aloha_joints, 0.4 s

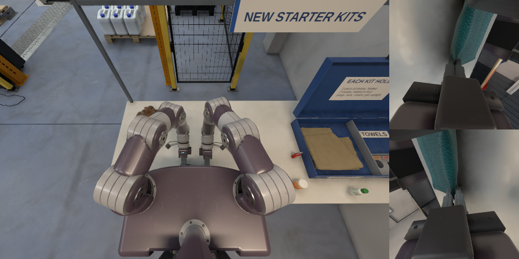R joints -19 89 13 75 18 48 -88, 245 -73 833, -70 0 -71, 71 0 -70, 9. L joints -20 81 32 58 17 52 -86, 254 65 831, -69 0 -72, -72 1 69, 6. Torso joints 900. Base. Head 0 62. Camera 8 0 1757, 47 0 -88, 0 -100 0
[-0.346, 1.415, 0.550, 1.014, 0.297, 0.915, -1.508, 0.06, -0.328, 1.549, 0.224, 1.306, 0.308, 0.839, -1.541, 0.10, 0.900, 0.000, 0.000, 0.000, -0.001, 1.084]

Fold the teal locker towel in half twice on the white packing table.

[-0.342, 1.453, 0.528, 0.978, 0.288, 0.934, -1.501, 0.05, -0.325, 1.575, 0.213, 1.273, 0.300, 0.850, -1.534, 0.06, 0.900, 0.000, 0.000, 0.000, -0.002, 1.084]
